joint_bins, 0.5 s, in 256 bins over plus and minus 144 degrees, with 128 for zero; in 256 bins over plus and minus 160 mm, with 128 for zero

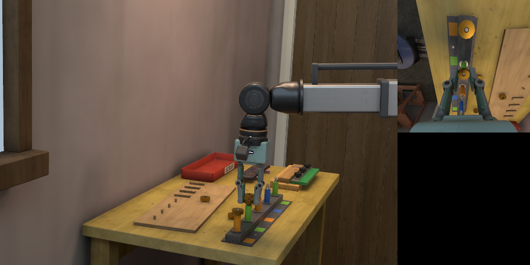R joints -13 86 145 145 0 -87 98, 778 170 854, 0 0 -100, 100 9 0, 23. Torso joints 637. Camera 415 1450 1220, 35 -92 -17, -93 -37 4

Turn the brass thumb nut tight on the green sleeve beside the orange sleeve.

128 128 128 128 128 128 175 36 128
